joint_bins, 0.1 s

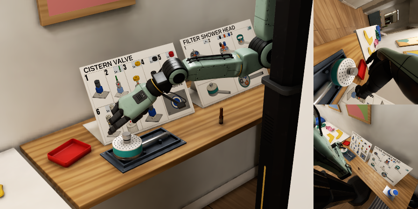R joints -84 -6 101 -16 -44 -30, 193 496 129, 57 22 -79, -31 95 4, 65, tips 23 6 147, 24 113 149, 6 65 130, -13 48 80. Torso joints 842. Base. Camera -1078 979 908, 80 -38 -46, -45 -89 -4

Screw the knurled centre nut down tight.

128 128 128 128 128 128 252 127 128 127 129 129 128 128 131 128 128 128 128 128 128 128 128
